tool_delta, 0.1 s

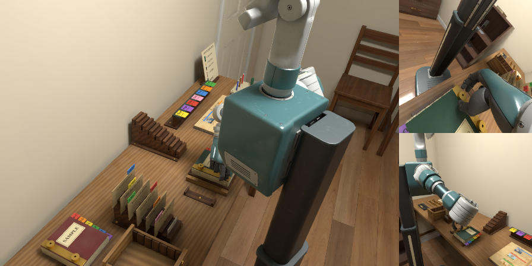R 166 877 929, 0 100 0, 2 0 -100, 28, tips 15 25 124, 24 68 125, 6 68 125, -10 40 66, -22 39 60. Base. Camera 955, 6 60 80, 100 -9 0

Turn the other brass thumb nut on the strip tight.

R500500500499501441499t500500500i500500500m500500500r500500500l501500500 B500500500
